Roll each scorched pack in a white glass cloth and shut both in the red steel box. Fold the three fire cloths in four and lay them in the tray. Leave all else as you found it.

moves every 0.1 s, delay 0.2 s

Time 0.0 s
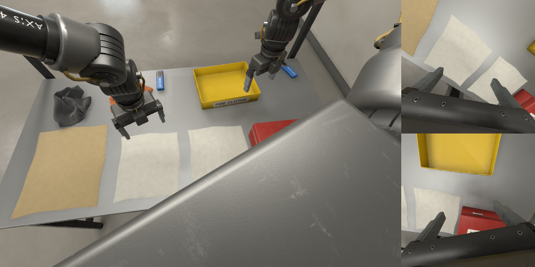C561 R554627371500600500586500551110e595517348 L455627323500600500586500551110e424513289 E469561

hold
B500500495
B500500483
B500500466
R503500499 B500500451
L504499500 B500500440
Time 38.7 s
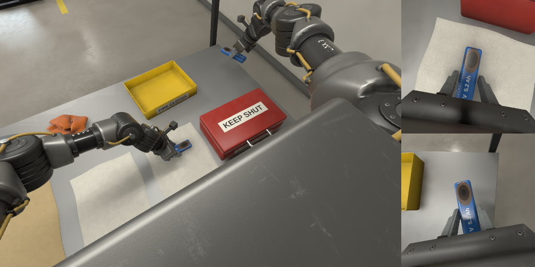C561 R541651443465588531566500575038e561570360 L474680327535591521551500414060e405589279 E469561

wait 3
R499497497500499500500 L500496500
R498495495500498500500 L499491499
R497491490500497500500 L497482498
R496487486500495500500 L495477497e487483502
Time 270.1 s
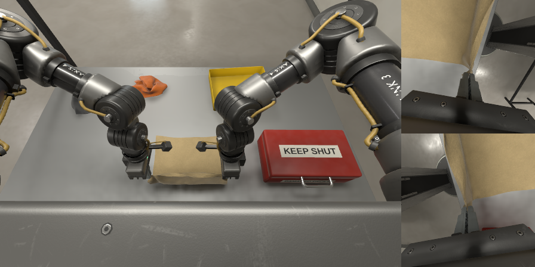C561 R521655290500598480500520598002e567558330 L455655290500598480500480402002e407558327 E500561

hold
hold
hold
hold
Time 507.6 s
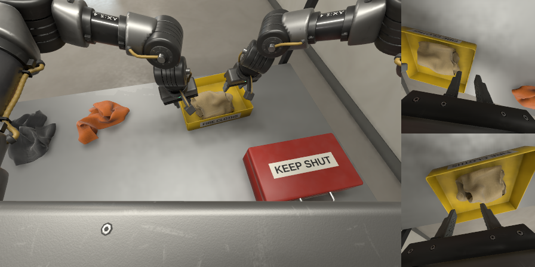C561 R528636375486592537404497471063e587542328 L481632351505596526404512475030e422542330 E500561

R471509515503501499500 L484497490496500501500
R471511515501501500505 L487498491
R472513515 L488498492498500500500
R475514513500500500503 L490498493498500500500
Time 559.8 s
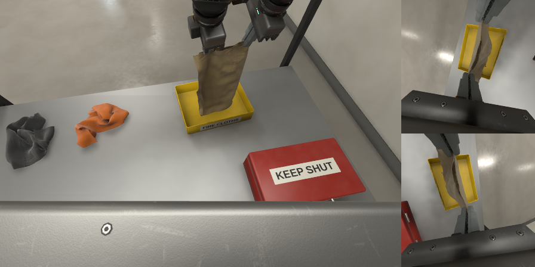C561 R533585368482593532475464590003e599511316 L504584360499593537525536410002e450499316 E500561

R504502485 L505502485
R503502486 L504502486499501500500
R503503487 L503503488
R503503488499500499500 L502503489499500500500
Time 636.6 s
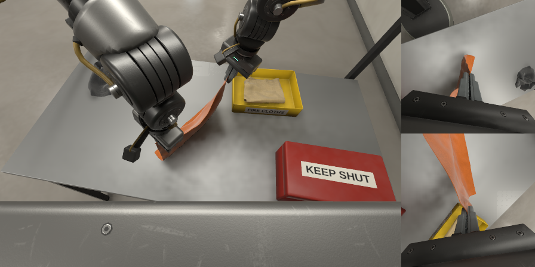C561 R524613359482597516428476565002e586518323 L473613302483597515428477566002e450504319 E500561

R514517487498500497500 L514517487498500498500
R513518488498500497500 L513518488498500497500
R511518490498500498500 L511518490498500497500
R508517492498500498500 L508517492498500497500
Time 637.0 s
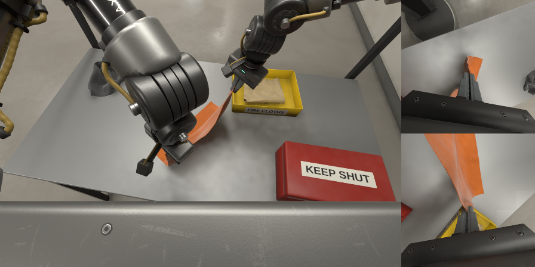C561 R530620354486598514427480566002e589521323 L479620297485598513427480566002e457511321 E500561

R506516495498500498500 L506516494498500498500
R504516496498500498500 L504516496
R503515497 L503515497499500499500e504513504
R502513498499500499500e495506503 L502513498499500498500e501511503
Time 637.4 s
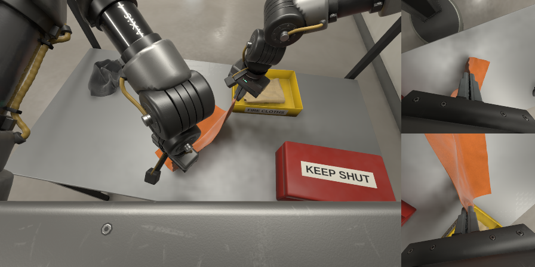C561 R532626352488599511427483566002e589524324 L481625295488599511427484566002e459517322 E500561

R501510499499500499500 L501510499
R500506499 L500506499499500499500
L500503500
R500501500 L500501500
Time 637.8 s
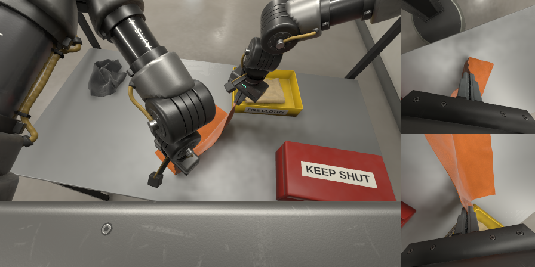C561 R533631351489599510427486567002e588527325 L482630294490599510427486567002e461522324 E500561

hold
hold
hold
hold
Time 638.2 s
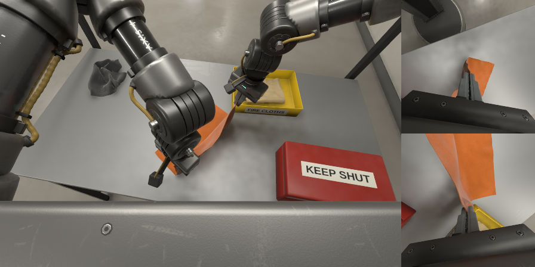C561 R533631351489599510427486567002e588528325 L482631294490599509427486567002e460522324 E500561

hold
R499499500 L499499500
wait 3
R500501501500500499500 L499502500
R499503502500500498500 L498503501
R498505504500500497500 L497505504499500499500
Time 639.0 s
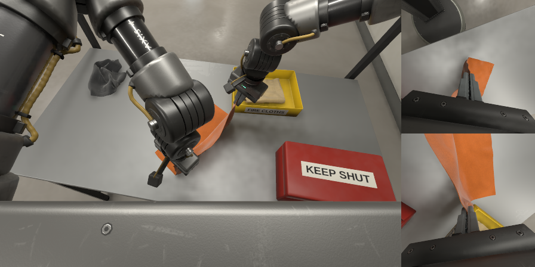C561 R533631351489599510427486567002e588528325 L482630294490599509427486567002e460522324 E500561

R496507506501500497500 L495507506
R495509509501500497500 L493509508498500498500
R493510510501501496500 L492510509498500498500
R492510512501501496500 L490510511499500498500
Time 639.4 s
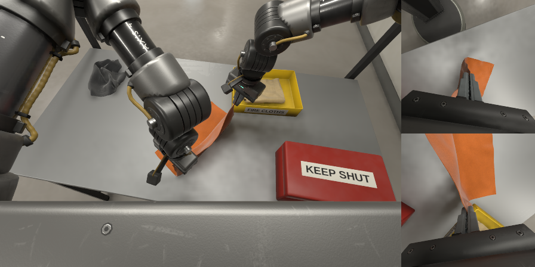C561 R532633353493599510426488566002e583529327 L480633296491599508427487567002e456525326 E500561

R490509513502501495500 L489509512499500498500
R489509515502500495500 L487509514499500498500
R488509516502500495500 L486509514499500498500
R487510516503500496500 L486510515499500498500
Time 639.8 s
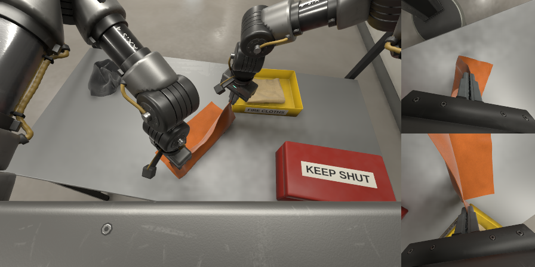C561 R529636357498599512427490567002e576531328 L477636300493600506426490567002e448528328 E500561

R487510516503501496500 L487511514
R488512514503501495500 L487513513498500499500
R489513514502500495500 L488513513
R489515513502500496500e478522501 L488515513499500499500
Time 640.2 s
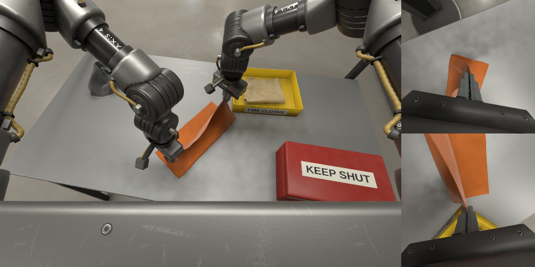C561 R524641364505599515426493567002e563537330 L471641306495600505426493567002e435534330 E500561

R489516513502500496500 L488515512499500498500
R491516511502500496500 L490516510e477518500
R492516510502500497500 L491516509e478524499
R492515508502500498500e486522499 L492516508
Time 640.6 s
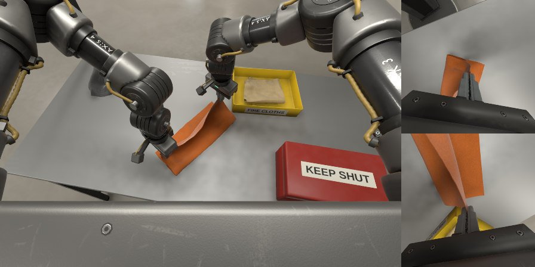C561 R520647370510598518426496567002e553545330 L467647311497600503426496567002e425540330 E500561

R493515508502500498500 L493515508
R494515507 L494514507
R495516506502500499500 L495515506
R495515505502500499500e491520497 L495515505
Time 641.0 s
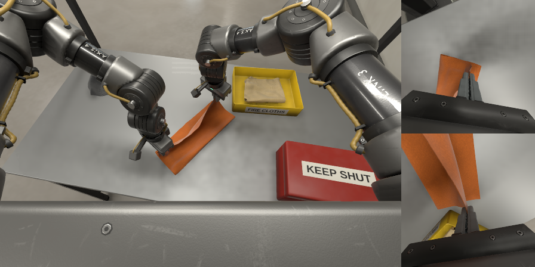C561 R517652373513597519426496567002e550550329 L464652314497600502426496567002e421545330 E500561

R496514504e492520497 L495515504e490519499
R497514503e492519497 L496514503e488521498
R497512503e492516497 L497513502e490520498
R497511503e493514497 L498511502
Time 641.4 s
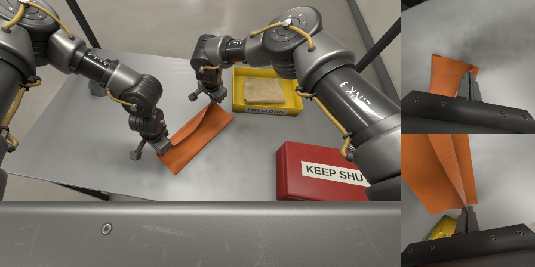C561 R515659375515597521426496567002e544560328 L461659316497600502426496567002e417553329 E500561

R498510501e496514497 L498510501
R499508501e497512498 L499507501
R500506500e498509499 L500505500
Re499505500
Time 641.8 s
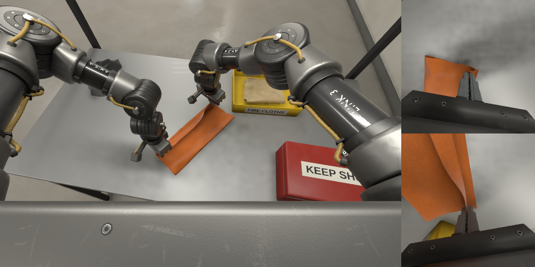C561 R514664376514597521426496567002e543565326 L461664317497600503426496567002e415558329 E500561

L500501500
hold
hold
R500500500
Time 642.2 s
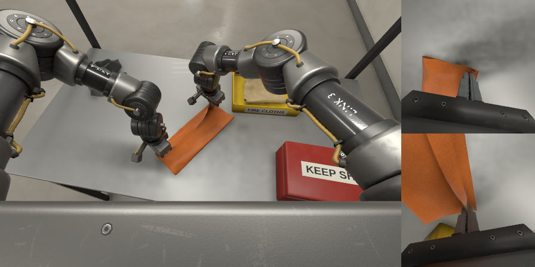C561 R514664376514597522426496567002e543566326 L461664317497600503426496567002e415558329 E500561

R501500500500501499500 B500500501
R502500499 L501500500 B500500503
R503500498 L502500500 B501500505
R505500498 L503499499499501500500 B502500508
R506500498500501500500 L504499499 B502500511
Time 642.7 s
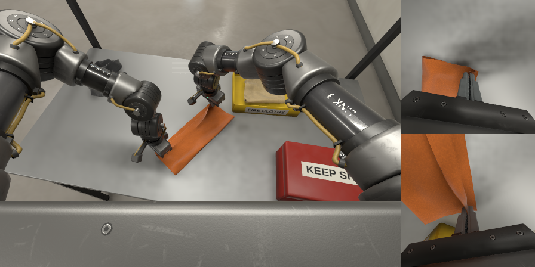C561 R514664376515596521426497568002e543566326 L461664317497600503426496567002e415558329 E500561

R508500497500502500500 L506500500500502500500 B502500514
R511500495500502500500 L507500499500502499500 B503500515
R515499494500503500500 L509500499500503499500 B503500517
R518500494500503500500 L511500500500503500500 B504500519
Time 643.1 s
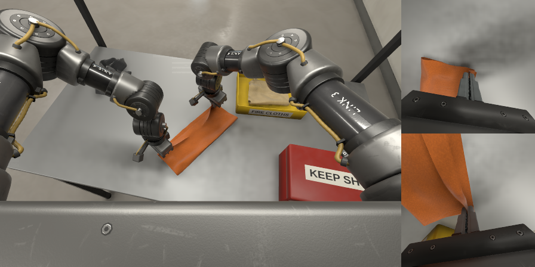C561 R516665375516596521427496569002e545566327 L462664317497600502427496569002e417558329 E500561

R520500493499504500500 L513500500500504500500 B504500521
R522500492499504500500 L514500500500504500500 B504500522
R523500491500504500500 L515500500500504500500 B504500522
R524499491500504500500 L516499500500504500500 B504500522
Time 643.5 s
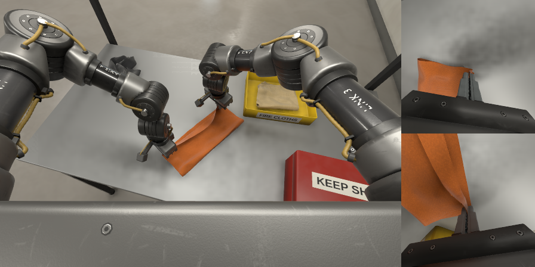C561 R524665372516597520431497572002e554565329 L467664317498600502431497572002e421559329 E500561

R526499490500505500500 L517499500500505500500 B504500523
R526500490500505500500 L517500499500505500500 B504500524
R526500489500505500500 L517500499500505500500 B505500523
R525500489500505500500 L516500499500505500500 B504500522
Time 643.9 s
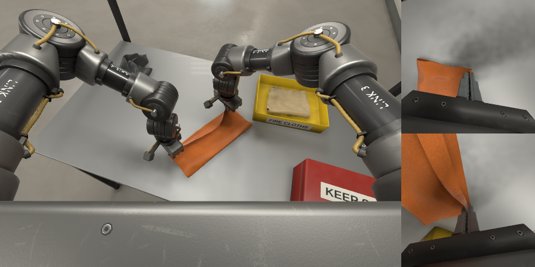C561 R534664368518596520435496576002e565564330 L473664317498600502435497576002e427559330 E500561

R525500489499505500500e523495499 L517500499500505500500 B504500520
R525500488499505500500 L517500499500505500500 B504500519
R524500488500504500500 L516500499500504500500 B503500518
R522500489500504500500 L514500499500504499500 B503500516
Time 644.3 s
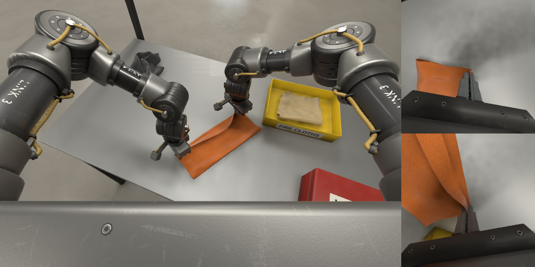C561 R543664364519597518441496580002e575562329 L480664317498600503441496581002e434560330 E500561

R519500490500504500500 L513500499500504499500 B503500514
R517499492500504499500 L512500499500504500500 B502500511
R515500493499503499500 L511500500500503500500 B501500509
R513500493499502500500 L509499499500502500500 B501500506
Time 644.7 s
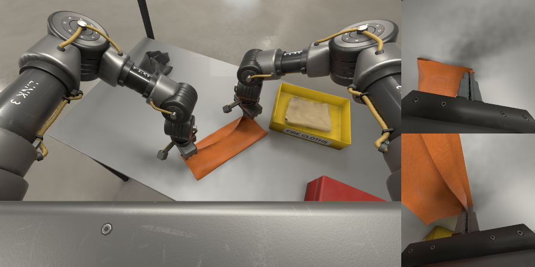C561 R552664360519597518445496584002e583562328 L485664316498600503445497584002e439560330 E500561

R510500495500502500500 L507499499500502500500
R508500496500502500500 L506500500
R506500497 L504500501500501500500
R504500498500501500500 L503500500
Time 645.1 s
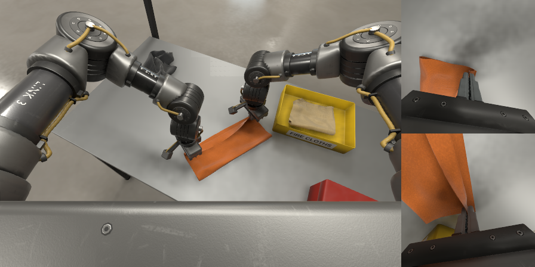C561 R556664358521596516448496585002e587562327 L489664316498600503448497586002e443560330 E500561

R502500499
hold
L500500500
hold
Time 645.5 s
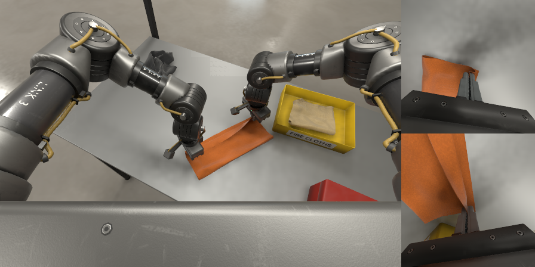C561 R558664357521596516449496586002e588562326 L490664316498600503449496586002e444560330 E500561

hold
R500498499 L500498499
R501495498499500499500 L501496498499500499500
R502491497497500498500 L502491496497500498500
R503488495496500498500 L503488495496500498500
R503485494496500498500 L504486494496500497500
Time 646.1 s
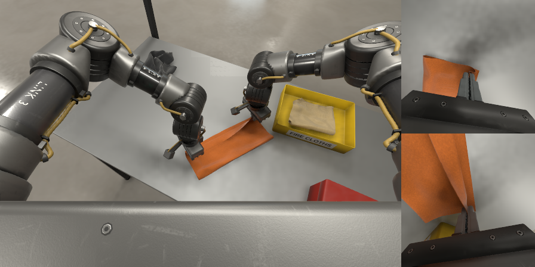C561 R558663356521596515449497586002e588561326 L490663316499600502449498586002e443559330 E500561

R504484492495499497500 L504485493496500497500
R505483491495499497500 L505483491496500497500
R506481491496500498500e499481502 L506481490496500498500
R507479489497500498500e502476501 L506479488496500498500
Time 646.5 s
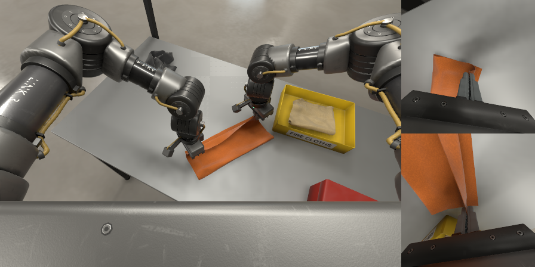C561 R559658354524597511449503586002e588558327 L491658314502600497449503586002e441557331 E500561

R508478488497500498500e502475501 L507478487497500498500
R508479486497500498500e503476500 L507479486497500498500e500493501
R508478486497500498500e502474499 L508478486497500499500e504486500
R509480486496500498500e503477498 L508480486496500499500e506486501
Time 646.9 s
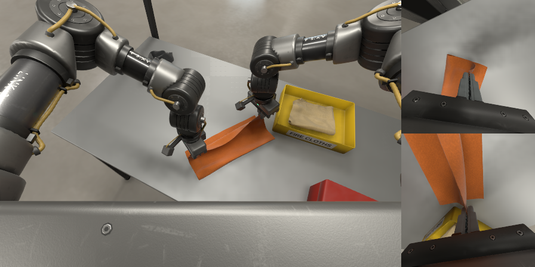C561 R562651350526596507448508585002e589550327 L494651309505600493449509586002e440552331 E500561

R510482485496500498500e504481498 L509482485496500498500
R510485484496501498500e505481497 L510484484496500498500
R510485484496500498500e503479497 L511485483497500498500
R511486482496500497500e503482497 L510486481496500498500
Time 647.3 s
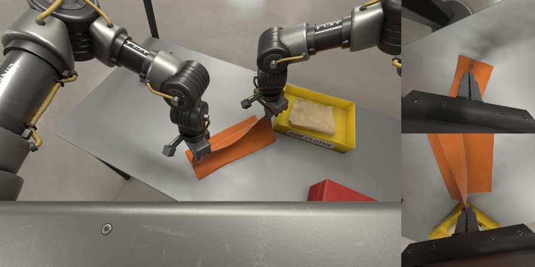C561 R566643344529596502449514585002e591539326 L497642303507599488449514585002e441547331 E500561

R511485481496500497500 L511486481496500497500
R511489481496500497500 L510489481496500497500
R511491483496500498500e502489497 L510491482496500497500
R510495485496500498500e499488498 L509495485496500498500
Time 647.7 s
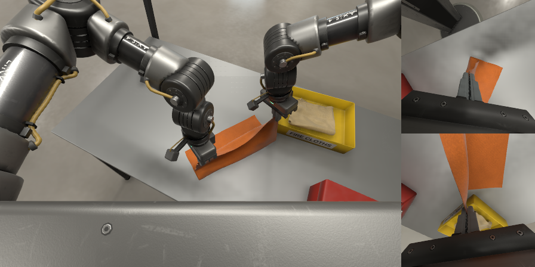C561 R570637337532595497450520584002e593533325 L502637296510598483450520584002e443545331 E500561

R509498487495500497500e495491500 L508498487495500498500
R507502489495500497500e495498501 L507502488495500497500
R506504491495500497500 L506504490496500497500
R504505493 L504505493497500498500
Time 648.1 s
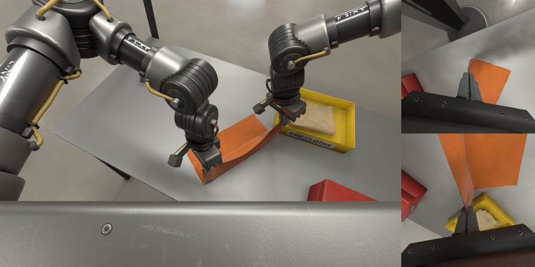C561 R574635331535593492450526583002e592530325 L505635290513597477450526583002e444547331 E500561

R503504496498500499500 L502503496498500499500
L501502497
R500500499 L500501499
hold
